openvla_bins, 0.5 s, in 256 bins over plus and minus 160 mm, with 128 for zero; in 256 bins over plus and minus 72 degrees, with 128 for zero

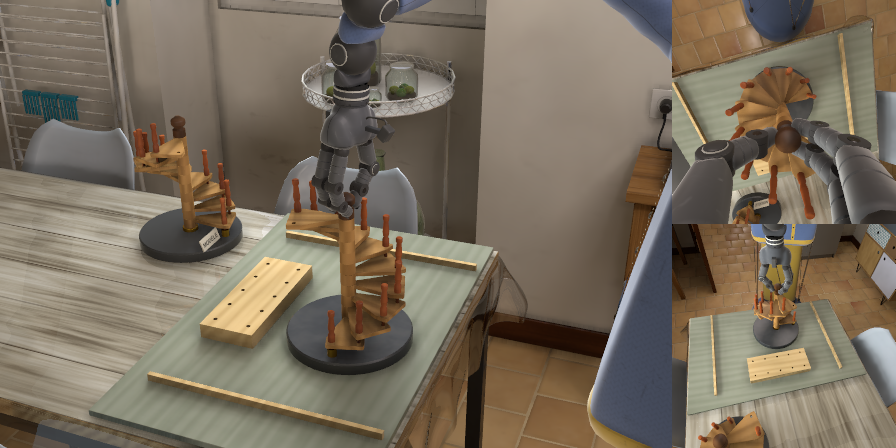R 20 -41 1569, -3 90 43, -67 30 -68, 14, tips 0 -18 176, 15 19 178, -15 17 178. Base. Camera 1735, -3 -89 -46

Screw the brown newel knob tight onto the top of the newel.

130 129 126 130 203 167 1 128 128 128 128 128 128 128 128 128 128 128 128
